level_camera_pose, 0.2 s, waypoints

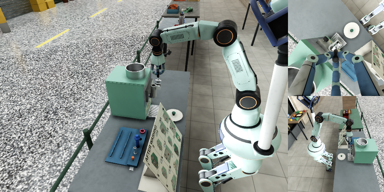R 69 602 1070, 4 98 22, 3 22 -98, 11, tips 0 -14 146, 11 6 146, -12 7 146. Base. Camera 1714, -2 59 80, 100 4 0
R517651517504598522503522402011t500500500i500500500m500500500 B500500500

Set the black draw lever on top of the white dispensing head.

R518652517504598521502521402000t500510495i487493492m513493493 B500499500
